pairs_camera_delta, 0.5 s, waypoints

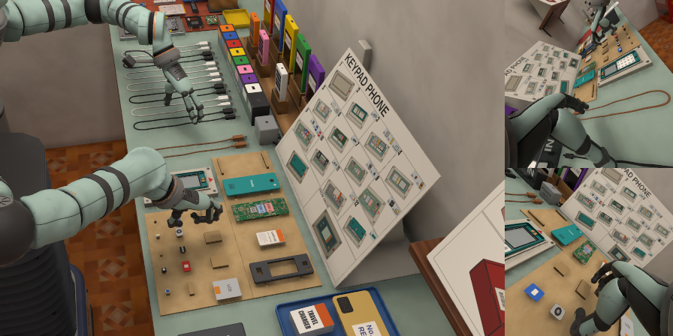R -114 113 1182, -8 71 70, 97 -10 21, 31, tips 13 9 91, 13 70 92, 5 36 62. L -168 -135 1415, -3 74 67, -75 -46 47, 81, tips 13 10 103, 18 -89 104, 3 -90 105. Base. Camera 922, 4 -74 -67

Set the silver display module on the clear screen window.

R: position x=+59 y=+82 z=-81 rotation rx=-0.2 ry=+1.5 rz=-1.3 grip=+1 thumb thumb_x=-1 thumb_y=+1 thumb_z=+0 index index_x=+0 index_y=+1 index_z=+0 middle middle_x=+0 middle_y=+0 middle_z=+0 | L: position x=+0 y=+0 z=+0 | base forward=+0 left=+0 turn_left=+0.0
